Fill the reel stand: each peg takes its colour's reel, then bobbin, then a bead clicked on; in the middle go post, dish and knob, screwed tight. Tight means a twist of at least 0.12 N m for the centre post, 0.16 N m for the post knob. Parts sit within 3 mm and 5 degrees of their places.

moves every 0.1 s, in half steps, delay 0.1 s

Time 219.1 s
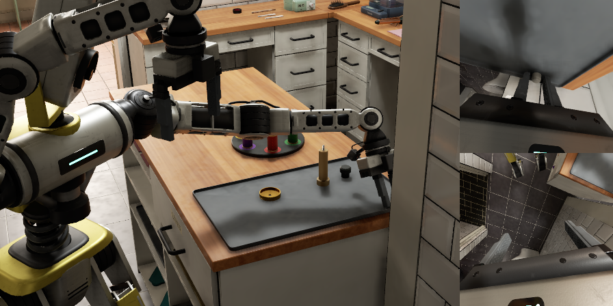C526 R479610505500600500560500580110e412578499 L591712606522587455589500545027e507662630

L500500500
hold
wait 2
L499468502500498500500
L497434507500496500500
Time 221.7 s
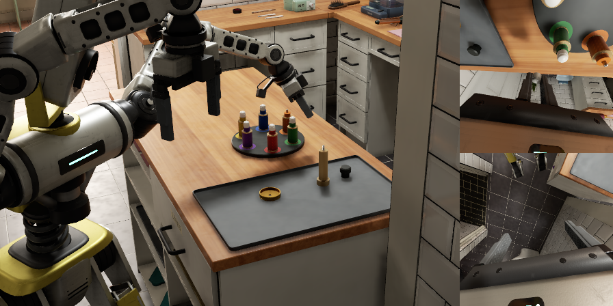C526 R479610505500600500560500580110e412578499 L548687699550586505489501599017e460614668

L453494596502464501500e486508508
L453498591500464500500e488516510
L462508571500472500500e495516507
L475516548502482501500e502516505
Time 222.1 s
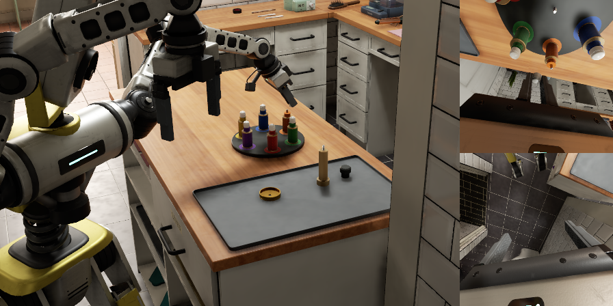C526 R479610505500600500560500580110e412578499 L538686720547586518463501593017e456616670

L489512524
L497504507500498500500
L500500500
hold
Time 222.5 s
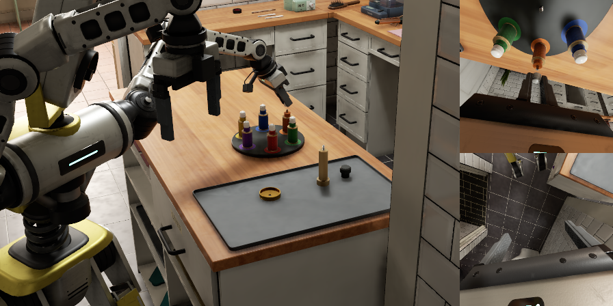C526 R479610505500600500560500580110e412578500 L535688724546587521458500591017e456618670

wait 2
L500506500
L501514498
L501516498
L500512500
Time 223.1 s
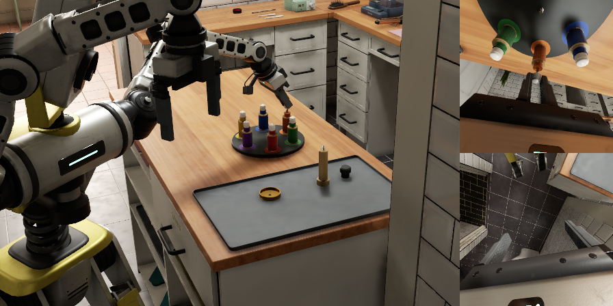C526 R479610505500600500560500580110e412578500 L535690724546587521458500591017e457619671

L498510499
L498510499
L500510500
L502508501
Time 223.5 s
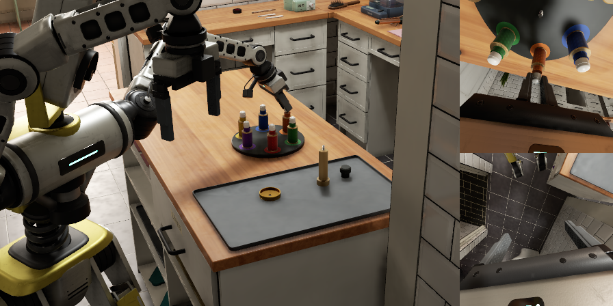C526 R479610505500600500560500580110e412578500 L535692724546587521458500591017e457620671

hold
hold
hold
L500500500500500500510
hold
